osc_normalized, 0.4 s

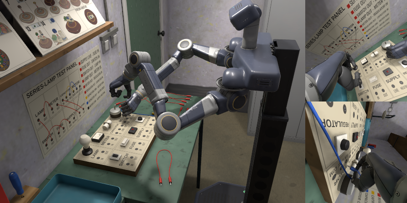R 667 53 80, 80 22 -56, -27 96 0, 0, tips 18 36 105, 19 56 108, 6 45 62, -10 43 56, -22 42 51. L 569 227 283, 0 0 -100, -100 0 0, 10, tips 18 -30 106, 18 -65 107, 6 -43 75, -10 -40 66, -22 -39 60. Base. Camera 78 1194 874, 29 -82 -50, -95 -30 -5

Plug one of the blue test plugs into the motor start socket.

[0.072, -0.025, -0.087, 0.005, -0.020, 0.033, 1.00, 0.000, 0.000, 0.000, 0.000, 0.000, 0.000, 0.000, 0.000, 0.000, 0.000, 0.000, 0.000, 0.000, 0.000, 0.000, 0.000, 0.000, 0.000, 0.000, 0.000, 0.000, 0.79, 0.000, 0.000, 0.000, 0.000, 0.000, 0.000, 0.000, 0.000, 0.000, 0.000, 0.000, 0.000, 0.000, 0.000, 0.000, 0.000, 0.000, 0.000]
